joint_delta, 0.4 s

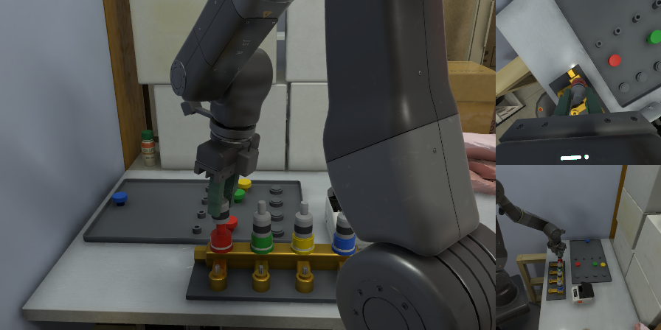R joints -19 23 109 6 37 -25, 446 80 881, 15 12 -98, 63 -78 0, 28. Torso joints 390. Base. Camera -186 249 1228, 87 -30 -39, -33 -94 -1

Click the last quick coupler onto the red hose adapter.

R500508505502487498473 B500500500
